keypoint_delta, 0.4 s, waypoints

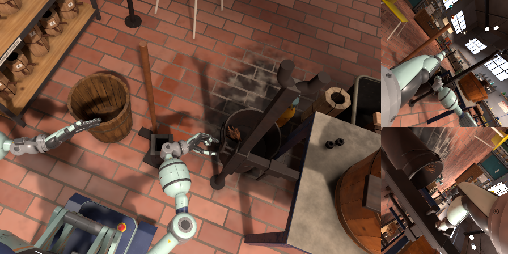R 187 1131 385, 97 -5 -24, 24 39 89, 39, tips 14 9 125, 15 83 126, 6 44 74, -10 40 66. L -309 918 311, 89 0 -45, -45 -3 -89, 28, tips 55 -104 75, 26 -140 101, 5 -154 102, -18 -145 97. Camera 1719, 6 92 39, 100 -7 0

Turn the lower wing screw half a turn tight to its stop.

R503521497501468522497505483t500500500i500500500m500500500r500500500 L500500500497499497502500505t500500500i501498497m500500500r500500500
